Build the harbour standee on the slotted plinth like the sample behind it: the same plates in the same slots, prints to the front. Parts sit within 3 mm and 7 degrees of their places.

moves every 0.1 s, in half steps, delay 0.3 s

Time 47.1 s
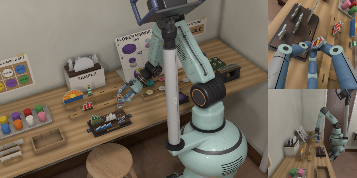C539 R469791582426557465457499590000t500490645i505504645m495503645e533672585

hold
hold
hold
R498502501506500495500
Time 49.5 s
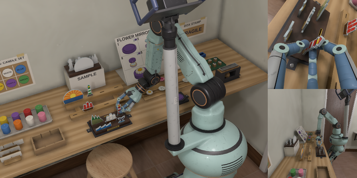C539 R467801577428562467456497590022t500477646i514509645m485509646e528678586

R498410501i502501500
R476410509m499501500
R450422521
R426444532498500501500m499500500
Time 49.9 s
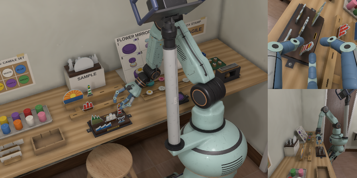C539 R467790577428562467456497590038t500472647i523514646m477514647e532670581

R412464538496500502500
R404476540497500503500
R402482541497500503500
R402488541
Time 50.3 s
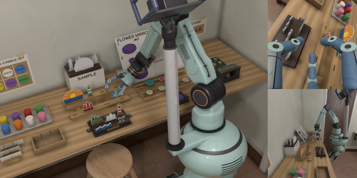C539 R455774582428562467456498590039t500472647i524514646m476514647e537662572

R402492541499500503500
R402496541497500503500
R402500541497500503500
R403506542
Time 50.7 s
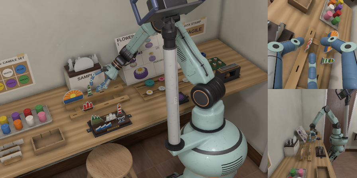C539 R434771591428560465456499590039t500472647i524514646m476514647e528669575

R404512540499502503500
R417520534498502505500
R434524528
R462522518
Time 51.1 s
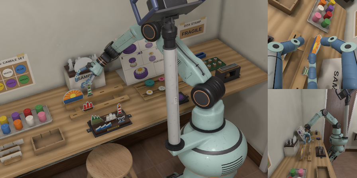C539 R413771600428559464455500589039t500472647i524514646m476514647e517681580

R484516508
hold
R500504500500500500500
hold
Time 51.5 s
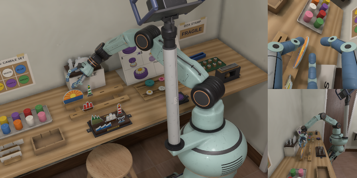C539 R401775604427557463455500589039t500472647i524514646m476514647e509695583

hold
R501512497t500506500i497498501m504498500
R500524496
R501536497t500506500i496498500m504498500
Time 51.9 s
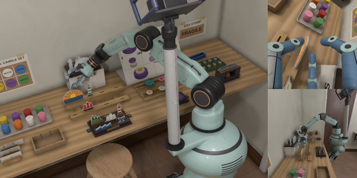C539 R401776605427557463455500589039t500472647i524514646m476514647e509696583

R500544500t500506500i495497500m504498500
R500540500t500506500i495497500m504498500
R500528500t500506500i495497500m504497500
R502518499t500506500i495497500m504497500
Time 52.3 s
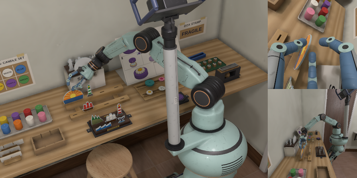C539 R401782604427557464455500590029t500479647i521512647m480512647e508699584

R500510500t500506500i495497500m505497500
R500504500t500506500i495497500m505498500
Rt500506500i495497500m505498500
Rt500501499i495496499m505497499
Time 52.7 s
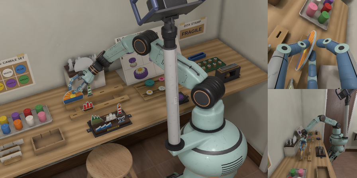C539 R401787604427557463455500589016t500487647i515509647m484509647e506703585

Ri494496499m501499500
Ri494495499
R500496500t500502499i498498499m501499499
R500480500t500514493i486491490m515491491
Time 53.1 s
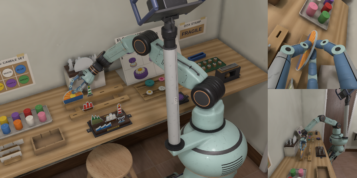C539 R401788604427557463455500590008t500489648i510507648m489507647e506703585

R507460497t500525484i474484477m528484478
R529446482t500531477i467479466m532480469
R556440468t500530478i469479468m531481470
R575450457t500529479
